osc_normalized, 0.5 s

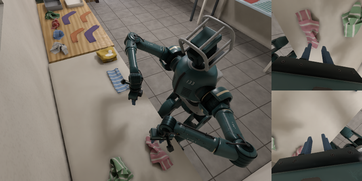R 417 -64 1031, 0 0 -100, -71 -70 0, 32. L 429 228 1031, 10 -10 -99, 91 -38 13, 35. Base. Camera 693 488 1879, -29 -57 -77, -90 44 1

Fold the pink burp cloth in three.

[0.000, 0.000, 0.000, 0.000, 0.000, 0.000, 0.41, -0.030, 0.013, -0.049, -0.141, -0.172, -0.373, 0.37, 0.000, 0.000, 0.000]
